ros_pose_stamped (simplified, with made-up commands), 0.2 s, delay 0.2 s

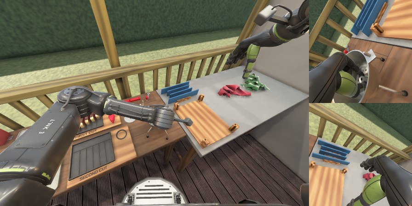R 482 -336 357, 0 0 -100, 100 1 0, 96, tips 15 -9 124, 21 102 125, 4 103 125, -13 103 122, -28 102 104. L 423 -30 80, 6 17 -98, -99 10 -4, 4, tips 16 -32 124, 16 -59 125, 6 -45 63, -10 -43 56, -22 -42 51. Base. Camera 102 -4 559, 69 -1 -72, -2 -100 0
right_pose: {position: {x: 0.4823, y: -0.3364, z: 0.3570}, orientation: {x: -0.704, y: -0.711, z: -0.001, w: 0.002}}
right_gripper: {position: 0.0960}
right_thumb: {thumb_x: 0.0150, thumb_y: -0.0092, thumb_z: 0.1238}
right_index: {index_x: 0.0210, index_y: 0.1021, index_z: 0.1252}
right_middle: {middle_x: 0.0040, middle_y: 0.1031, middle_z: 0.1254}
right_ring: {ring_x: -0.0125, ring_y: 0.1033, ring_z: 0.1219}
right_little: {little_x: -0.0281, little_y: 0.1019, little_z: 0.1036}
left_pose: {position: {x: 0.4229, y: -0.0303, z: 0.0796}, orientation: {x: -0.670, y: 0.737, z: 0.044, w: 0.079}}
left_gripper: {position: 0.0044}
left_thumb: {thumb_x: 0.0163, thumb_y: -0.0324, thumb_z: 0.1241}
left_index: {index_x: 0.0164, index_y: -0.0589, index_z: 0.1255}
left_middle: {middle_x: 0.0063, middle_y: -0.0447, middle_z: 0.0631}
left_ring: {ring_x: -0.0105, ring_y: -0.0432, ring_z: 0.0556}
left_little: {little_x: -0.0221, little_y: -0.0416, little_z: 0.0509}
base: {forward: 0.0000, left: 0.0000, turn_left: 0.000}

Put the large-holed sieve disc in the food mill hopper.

right_pose: {position: {x: 0.4979, y: -0.2634, z: 0.3390}, orientation: {x: -0.660, y: -0.751, z: 0.000, w: 0.003}}
right_gripper: {position: 0.0570}
right_thumb: {thumb_x: 0.0151, thumb_y: 0.0117, thumb_z: 0.1244}
right_index: {index_x: 0.0210, index_y: 0.0811, index_z: 0.1254}
right_middle: {middle_x: 0.0040, middle_y: 0.0821, middle_z: 0.1253}
right_ring: {ring_x: -0.0125, ring_y: 0.0826, ring_z: 0.1217}
right_little: {little_x: -0.0272, little_y: 0.0768, little_z: 0.1091}
left_pose: {position: {x: 0.4229, y: -0.0299, z: 0.0792}, orientation: {x: -0.670, y: 0.737, z: 0.044, w: 0.079}}
left_gripper: {position: 0.0156}
left_thumb: {thumb_x: 0.0165, thumb_y: -0.0238, thumb_z: 0.1243}
left_index: {index_x: 0.0162, index_y: -0.0682, index_z: 0.1258}
left_middle: {middle_x: 0.0063, middle_y: -0.0447, middle_z: 0.0651}
left_ring: {ring_x: -0.0105, ring_y: -0.0422, ring_z: 0.0576}
left_little: {little_x: -0.0214, little_y: -0.0407, little_z: 0.0516}
base: {forward: -0.0002, left: -0.0003, turn_left: 0.000}
